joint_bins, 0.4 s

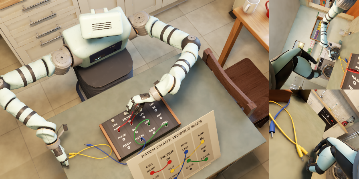R joints 94 110 -85 117 90 -53 58, 524 -422 15, 0 0 -100, 100 -8 0, 12, tips 14 22 91, 15 56 92, 5 36 63. L joints 111 50 -64 85 -51 51 100, 557 -71 236, 24 -59 -77, 32 80 -51, 12, tips 13 -22 105, 13 -57 105, 5 -36 63. Torso joints 124. Base. Camera 988 -278 1414, -40 21 -89, 49 87 -2

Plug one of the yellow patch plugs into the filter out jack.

123 124 126 131 114 133 138 36 128 128 128 128 128 128 128 128 128 128 128 128 128 128 128 128 38 128 128 128 128 128 128 128 128 128 128 128 128 128
